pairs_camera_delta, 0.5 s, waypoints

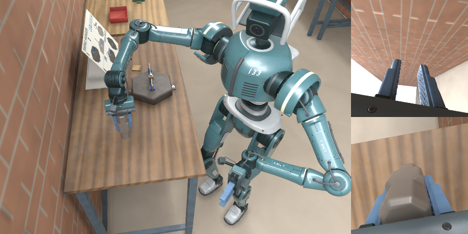R -207 37 1180, 7 84 54, -98 16 -13, 43. L 166 289 1017, -58 60 -55, 8 71 70, 26. Base. Camera 1138, 0 -67 -75

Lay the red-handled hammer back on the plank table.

R: position x=+0 y=-5 z=-2 rotation rx=-0.1 ry=+0.0 rz=+0.1 grip=-10 | L: position x=+1 y=-2 z=+0 rotation rx=-0.1 ry=-0.1 rz=+0.0 | base forward=+1 left=+1 turn_left=+0.4
